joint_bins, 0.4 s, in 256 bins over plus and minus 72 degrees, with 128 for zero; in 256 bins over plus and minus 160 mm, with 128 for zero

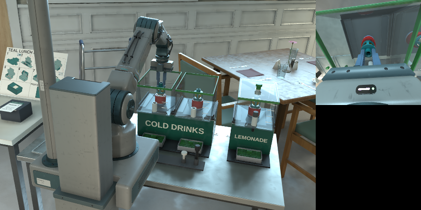R joints 0 55 7 61 -6 64 4, 723 35 989, 0 1 -100, 4 -100 -1, 20. Torso joints 598. Base. Camera -857 -427 1620, 87 26 -42, 30 -95 3

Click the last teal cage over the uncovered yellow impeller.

128 129 128 128 128 127 128 0 128 128 128 128
